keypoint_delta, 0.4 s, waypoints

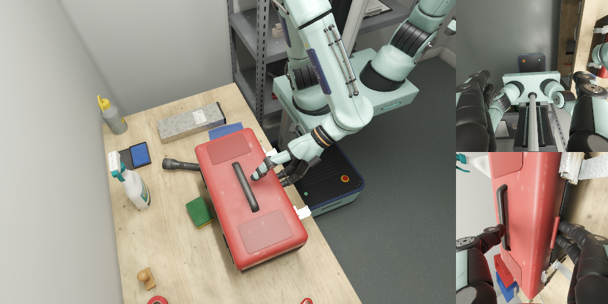R 72 715 388, -69 68 -23, 63 73 26, 99, tips 0 -62 177, 15 60 178, -15 60 178. L 534 355 566, 0 100 0, -94 0 -34, 152, tips 0 92 177, 15 -91 178, -15 -91 178. Camera 897, -6 83 56, 100 8 0

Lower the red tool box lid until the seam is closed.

R500504500502505501497498499t500500500i500499500m500499500 L500500500
